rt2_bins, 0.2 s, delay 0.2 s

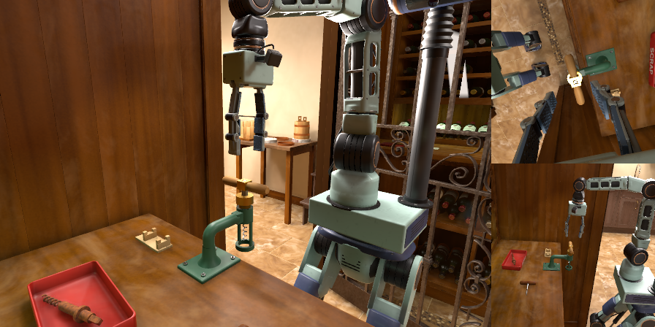R 385 -84 240, 3 0 -100, 100 5 3, 66. Base. Camera 821 349 338, -69 -69 -23, -71 71 0

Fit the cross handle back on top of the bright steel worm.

0 127 128 131 128 128 128 126 128 128 128
